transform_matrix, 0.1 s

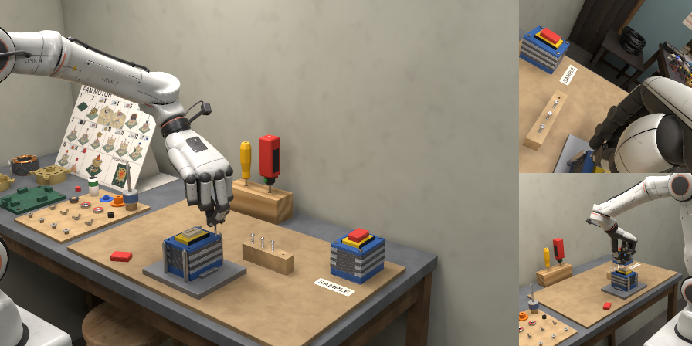R 536 -155 946, 3 -2 -100, -16 -99 1, 0, tips 21 59 176, 34 74 178, 9 73 177, -14 59 86, -30 57 78. Base. Camera -407 -1050 1496, 73 59 -33, 62 -78 -2
matrix: 0.986 -0.165 0.028 0.536 -0.164 -0.986 -0.018 -0.155 0.031 0.013 -0.999 0.946; gripper: 0.000; thumb: 0.021 0.059 0.176; index: 0.034 0.074 0.178; middle: 0.009 0.073 0.177; ring: -0.014 0.059 0.086; little: -0.030 0.057 0.078
base: 0.000 0.000 0.000

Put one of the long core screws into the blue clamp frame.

matrix: 0.986 -0.165 0.029 0.535 -0.164 -0.986 -0.018 -0.155 0.032 0.013 -0.999 0.934; thumb: 0.021 0.061 0.175; index: 0.034 0.073 0.178; middle: 0.009 0.072 0.177; ring: -0.015 0.059 0.086
